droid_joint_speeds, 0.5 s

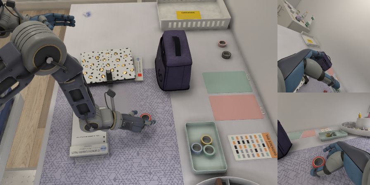R joints -37 64 -4 109 24 -54 66, 725 167 35, 47 65 -59, 81 -58 0, 44, tips 13 1 105, 12 78 105, 5 37 63, -8 34 56. L joints 93 36 10 144 97 82 -77, 449 394 290, 82 -57 11, -58 -79 20, 81, tips 13 10 103, 18 -89 104, 3 -89 105, -11 -90 102. Torso joints 525. Camera 682 -441 862, 3 66 -75, 100 -4 0

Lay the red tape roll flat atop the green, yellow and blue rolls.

[0.01, 0.10, 0.02, -0.10, 0.00, -0.01, 0.01, 0.46, 0.000, 0.000, 0.000, 0.000, 0.000, 0.000, 0.000, 0.000, 0.000, 0.000, 0.000, 0.000, 0.00, 0.00, 0.00, 0.00, 0.00, 0.00, 0.00, 0.00, 0.000, 0.000, 0.000, 0.000, 0.000, 0.000, 0.000, 0.000, 0.000, 0.000, 0.000, 0.000, 0.000]
